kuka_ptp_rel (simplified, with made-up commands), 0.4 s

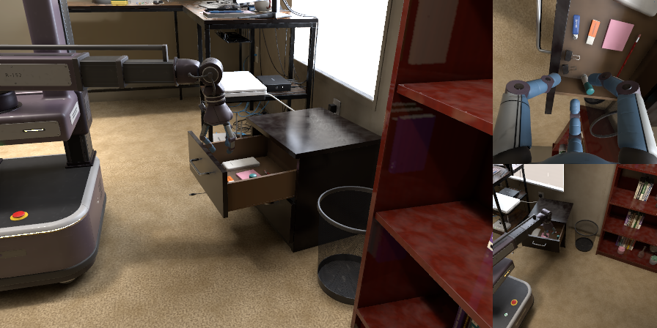R joints -78 96 127 3 -83 -7, 184 680 183, -2 13 -99, 10 99 13, 48, tips 0 -33 146, 27 16 146, -28 16 146. Torso joints 176. Camera 1337 480 675, -88 21 -43, 23 97 1

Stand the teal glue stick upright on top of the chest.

PTP_REL {A1 1.53, A2 44.2, A3 43.6, A4 -1.52, A5 -4.69, A6 8.21}
GRIP(51.7)
SET_thumb({thumb_x 0.0, thumb_y -1.1, thumb_z 1.2})
SET_index({index_x 2.0, index_y 0.8, index_z 1.0})
SET_middle({middle_x -1.8, middle_y 1.4, middle_z 1.1})
